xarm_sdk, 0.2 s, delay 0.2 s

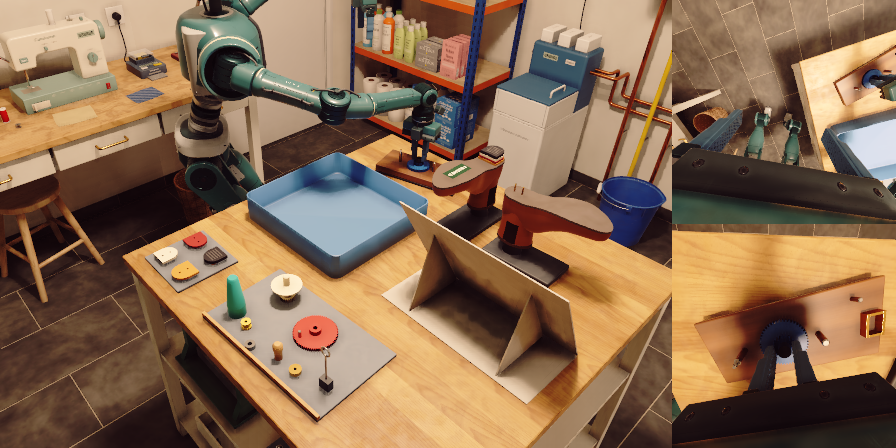R 610 -298 69, 0 0 -100, 71 -71 1, 23. L 505 35 375, 0 0 -100, 0 -100 0, 110. Base. Camera 34 -1804 985, 16 79 -60, 98 -20 0
right.set_servo_cartesian([610.4, -297.5, 69.4, 179.7, 0.0, 44.9])
right.set_gripper_position(178)
left.set_servo_cartesian([505.0, 34.6, 374.6, -180.0, 0.0, 0.0])
left.set_gripper_position(850)
base.move(0.0, 0.0, 0.0)

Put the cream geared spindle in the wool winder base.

right.set_servo_cartesian([609.0, -298.8, 71.0, 179.6, 0.1, 44.9])
right.set_gripper_position(216)
left.set_servo_cartesian([504.8, 34.7, 374.3, -180.0, 0.0, 0.0])
base.move(-0.1, 0.0, 0.0)
